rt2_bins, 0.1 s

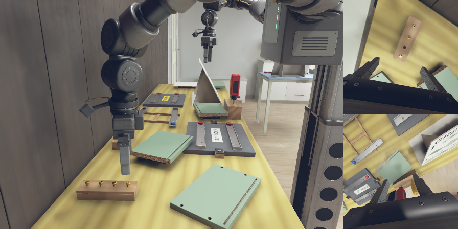R 365 -373 290, 0 0 -100, -25 -97 0, 64. L 539 451 111, 0 0 -100, 29 -96 0, 110. Base. Camera 335 979 396, 16 -94 -30, -99 -17 0

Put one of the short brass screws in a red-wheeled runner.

0 128 128 128 128 128 128 106 128 128 119 128 128 123 93 128 128 128
